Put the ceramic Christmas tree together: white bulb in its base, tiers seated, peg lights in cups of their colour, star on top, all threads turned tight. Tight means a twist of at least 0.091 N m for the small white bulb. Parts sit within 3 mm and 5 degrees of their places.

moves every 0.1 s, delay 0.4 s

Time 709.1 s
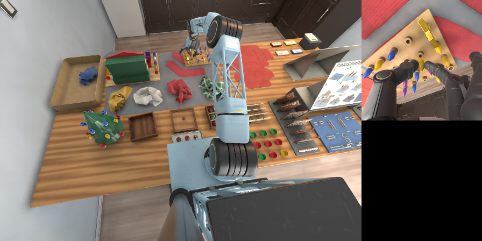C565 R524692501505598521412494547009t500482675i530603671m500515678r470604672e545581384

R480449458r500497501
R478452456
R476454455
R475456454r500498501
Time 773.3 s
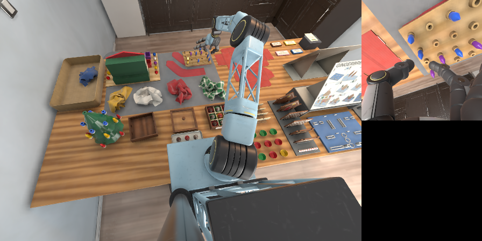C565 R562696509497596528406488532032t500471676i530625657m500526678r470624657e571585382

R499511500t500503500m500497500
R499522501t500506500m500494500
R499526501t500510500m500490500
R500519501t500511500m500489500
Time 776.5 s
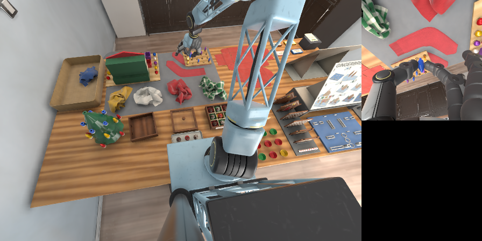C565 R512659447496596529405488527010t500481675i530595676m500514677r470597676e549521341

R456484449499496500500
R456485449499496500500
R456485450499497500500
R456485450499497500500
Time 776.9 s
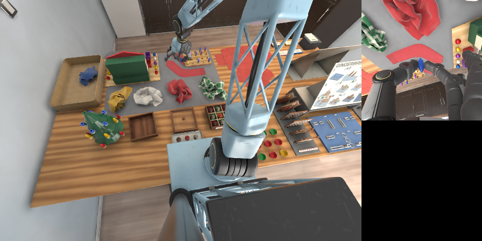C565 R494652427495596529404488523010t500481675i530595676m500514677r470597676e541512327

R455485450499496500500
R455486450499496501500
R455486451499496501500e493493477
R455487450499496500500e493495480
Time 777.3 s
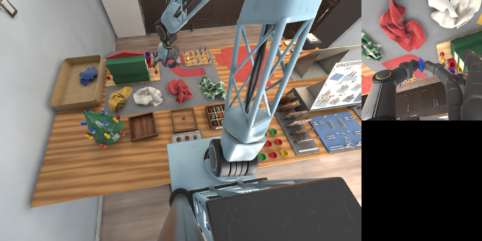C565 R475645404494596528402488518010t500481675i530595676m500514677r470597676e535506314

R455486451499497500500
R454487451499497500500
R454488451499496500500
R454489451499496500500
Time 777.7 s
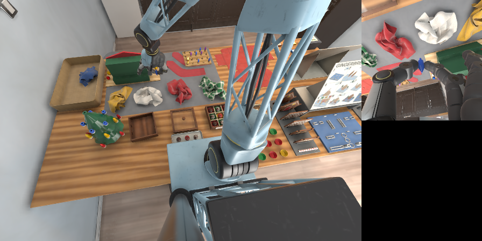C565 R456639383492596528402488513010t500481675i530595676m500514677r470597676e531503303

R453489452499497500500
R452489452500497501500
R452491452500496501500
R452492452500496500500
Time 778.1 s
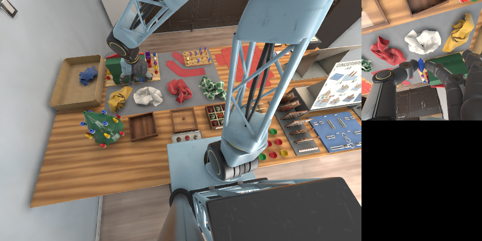C565 R440635366491596527401488509010t500481675i530595676m500514677r470597676e526501297

R452494452499497500500
R451496453499497500500
R451499453499497501500
R450503454500497501500
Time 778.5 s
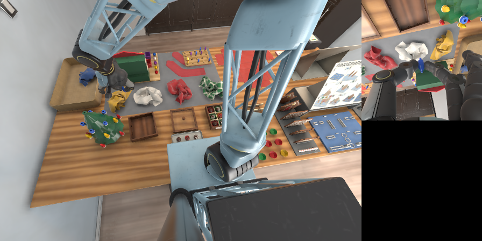C565 R421630347490596527401488504010t500481675i530595676m500514677r470597676e519502296

R450509455500497500500
R452518457500497500500
R457529462
R466539470
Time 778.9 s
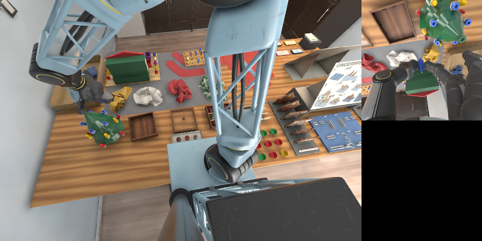C565 R401629327489596526401488500010t500481675i530595676m500514677r470597676e507506298

R477545480500499501500e463522508
R488543490
R496534497
R500522500
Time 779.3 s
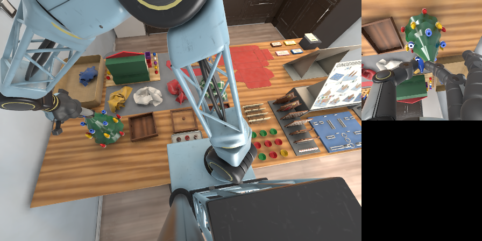C565 R381640309489596526401489498010t500481675i530595676m500514677r470597676e488515300

R501509500
hold
hold
hold
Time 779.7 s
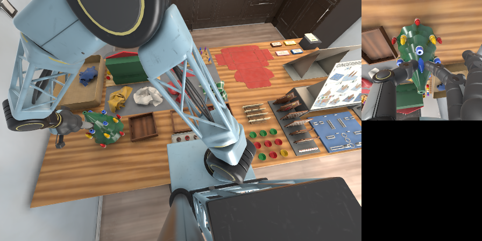C565 R377654306488596526401489497010t500481675i530595676m500514677r470597676e479521303

R501504501
R501508501
R501510501
R500509500
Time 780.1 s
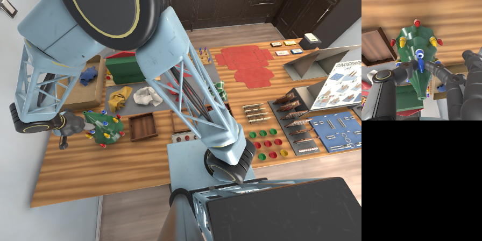C565 R377655306488596526401488497010t500481675i530595676m500514677r470597676e479521303

R500509500
R500508500
hold
R501501500
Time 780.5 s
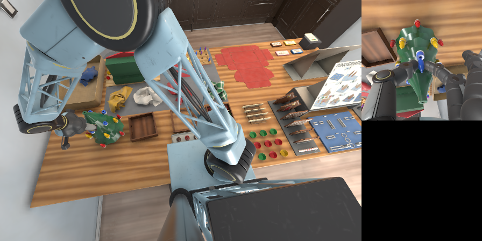C565 R378658307488596526401488497010t500481675i530595676m500514677r470597676e478522303

hold
hold
hold
R500500500500501500500t500504499m500493498
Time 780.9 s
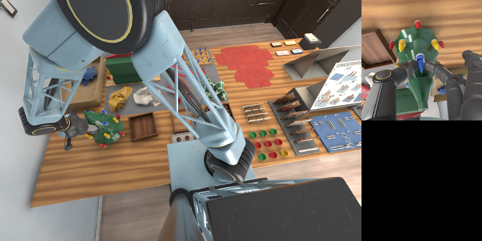C565 R378661307488596526401488497010t500481675i530595676m500514677r470597676e477523303

R500500500500502500500t500501500m500499500
Rt500499500m500501500
hold
Rt500499499m500501499
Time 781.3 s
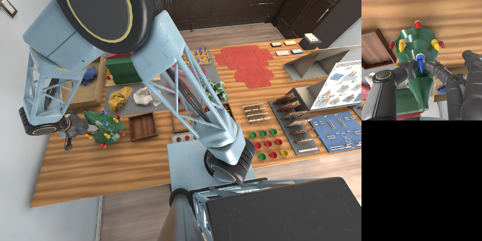C565 R378661307488596526401488497010t500481675i530595676m500514677r470597676e476523303

Rt500499500
R500499500t500495500i500502499m500505500r500502499
R501496499t500490500i500515492m500510500r500514492
R503485497t500492500i500517491m500509501r500520487
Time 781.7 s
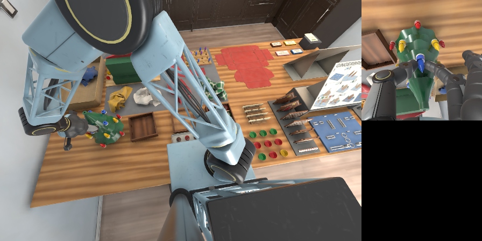C565 R378661307488596526401488498013t500480676i530595676m500516678r470597676e476523303

R506472495t500495500i500516490r500520487
R513459499i500515489r500513490
R521454506i500513490r500509492
R531457520500501500500i500511492m500501500r500506495
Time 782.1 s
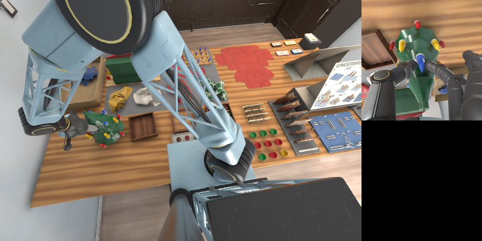C565 R378659306488596526401488498028t500473676i530606671m500524677r470608670e478522302

R540466532500502500500
R544478542500503499500i500502498
R545487547500503499500
R543495550501503499500i500502498
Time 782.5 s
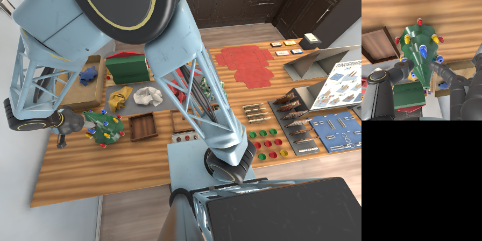C565 R386642309487596526401487498031t500471676i530623659m500526678r470622659e491513299

R543499551501504499500i500504496
R542503552501504500500i500504496
R542505553501504500500
R542508552502504499500i500504496
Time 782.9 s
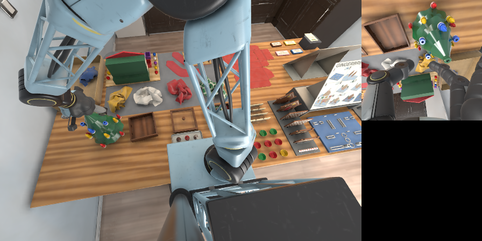C565 R403635327489596527401488502032t500471676i530622660m500526678r470625657e508506298

R541509552502504499500e515499510
R539511552502504499500
R539511553501504500500
R539513552501504500500
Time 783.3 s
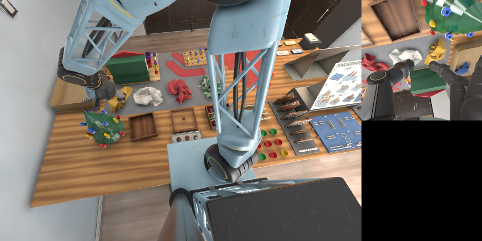C565 R418637345490595528401487507032t500471676i530622660m500526678r470625657e516504299

R539514552502504500500
R539515552502504499500
R538515552502504499500
R538515553502504500500
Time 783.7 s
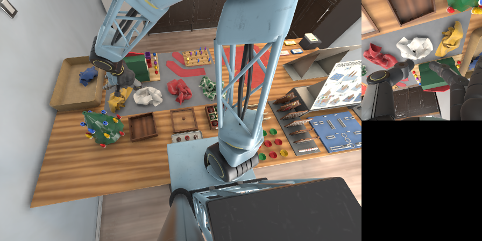C565 R434641366492595530401488512032t500471676i530622660m500526678r470624657e521504304

R537516553502504500500
R538516553502504500500
R536517552502504500500
R537517552502504499500
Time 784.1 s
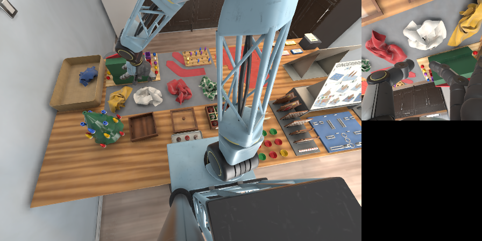C565 R450648388494595532402488517032t500471676i530622660m500526678r470624657e524507313

R537517553502505499500
R536518552502505499500e510518532
R536518552502504500500e511519532
R536518553502504500500e511520532
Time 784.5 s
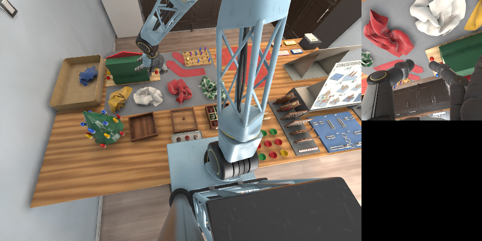C565 R466655412496594534403488523032t500471676i530622660m500526678r470624657e526512325

R536518553502504500500
R535519553502504500500
R535519553502504500500
R535519553502504499500
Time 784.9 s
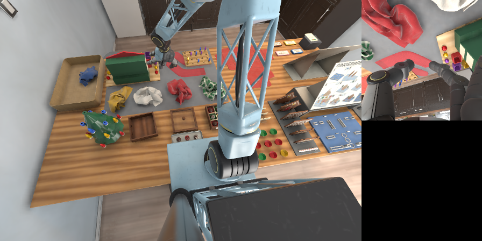C565 R479662430499593536405488528032t500471676i530622660m500526678r470624657e531520338

R534520553502504499500
R534520553502504500500
R535520553502504500500
R535520553503503500500
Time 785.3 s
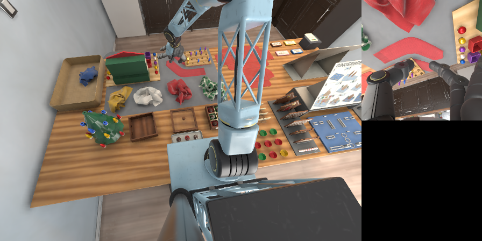C565 R495670455502593537407488534032t500471676i530622660m500526678r470624657e536531352

R533520553503503499500
R533520553502503499500
R533521553502504500500
R534521553502504500500
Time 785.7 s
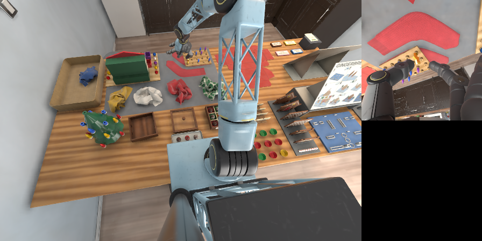C565 R509679476504592538409488539032t500471676i530622660m500526678r470624657e542545365

R532521552502503500500
R528520547502502499500e512552523
R523519541502502499500
R517515529502502500500
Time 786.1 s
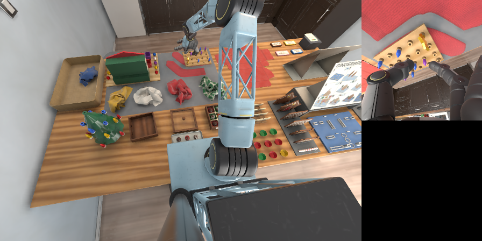C565 R522686495507592539410488543032t500471676i530622660m500526678r470624657e548563376

R510512519
R504506509502501500500
R500502504
hold
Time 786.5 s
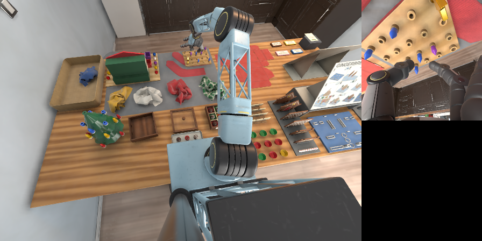C565 R533694513509591540412489546032t500471676i530622660m500526678r470624657e551583384

hold
hold
hold
hold
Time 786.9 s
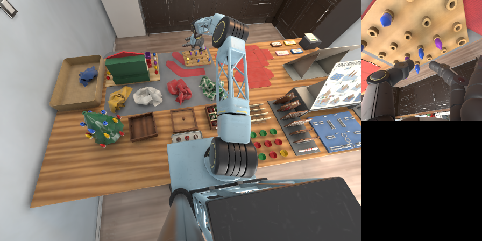C565 R535697517509591541412488546032t500471676i530622660m500526678r470624657e551587385

R499500500
hold
hold
hold
R500510499t500501500i500503497m500498500
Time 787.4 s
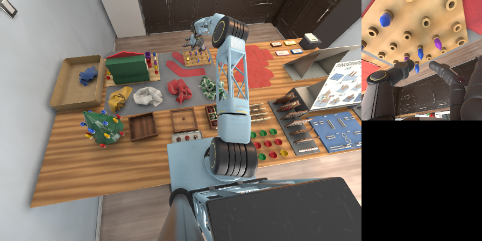C565 R535697517509591541412488546032t500471676i530622660m500526678r470624657e551586385

R500520499t500505500m500495500
R500524500t500508500m500491500
R500517501t500511500m500489500
R499510500t500501500i500503497m500497499
Rt500505498i500502499m500492497r500498502
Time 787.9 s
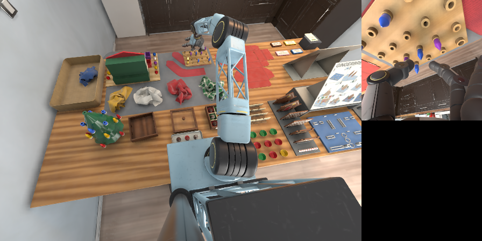C565 R535699517509591541412488546031t500472676i530622660m500526678r470624657e551589386

R500501500t500501500i500504496m500498500r500500499
Rt500504500i500504496m500497501
Rt500501500i500502498m500499500r500501499
Rt500504499i500496503m500493497r500500499
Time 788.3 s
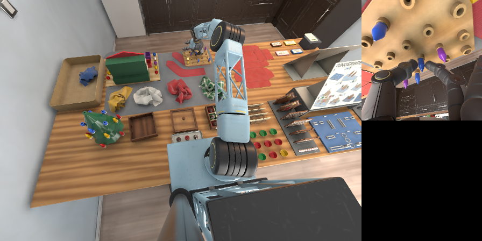C565 R534706517509591541412488546015t500479676i530621661m500517678r470624657e550592387

Rt500507497i500493506m500487494r500497503
R500493500i500492506r500493505
R500480500t500509497i500492506m500487495r500493505
R494466496i500492506r500493505
